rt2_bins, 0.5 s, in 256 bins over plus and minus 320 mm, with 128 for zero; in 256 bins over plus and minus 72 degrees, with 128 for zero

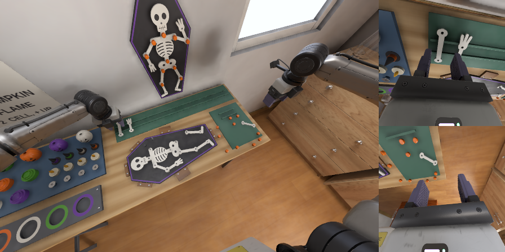R 446 -476 178, 0 0 -100, 10 -100 0, 64. L 623 213 63, 7 0 -100, 6 -100 0, 44. Camera 222 -21 585, 46 -16 -87, -32 -95 0

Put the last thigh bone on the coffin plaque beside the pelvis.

0 128 128 128 128 128 128 81 129 130 126 128 128 130 136
